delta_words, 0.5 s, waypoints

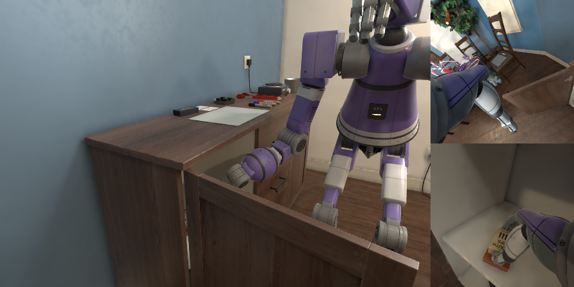R -75 560 738, -21 92 -33, -94 -10 32, 60, tips 15 11 125, 21 87 125, 4 86 125, -13 85 122. L 257 -29 470, 0 100 0, 55 0 84, 96, tips 15 12 123, 21 -106 124, 4 -106 125, -13 -107 122. Camera 1033, -1 33 95, 100 3 0

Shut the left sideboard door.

R right 3 up 31 near 41 tipaway 5 cw 2 open 24t500487500i500511500m500511500r500512500 L right 0
